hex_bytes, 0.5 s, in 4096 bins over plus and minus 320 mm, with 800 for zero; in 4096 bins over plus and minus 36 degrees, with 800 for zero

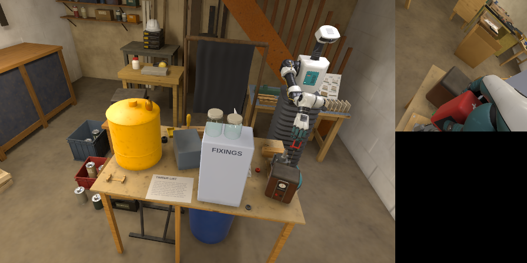R 625 723 1014, -3 100 0, -29 -1 -96, 34, tips 25 23 124, 19 74 126, 3 71 125, -13 65 121, -28 68 109. Base. Camera 1038, 3 57 82, 100 -5 0

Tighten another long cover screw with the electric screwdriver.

8037F88578087E4801CCA8008008008008008008008008008057EA7FB800800800800800800
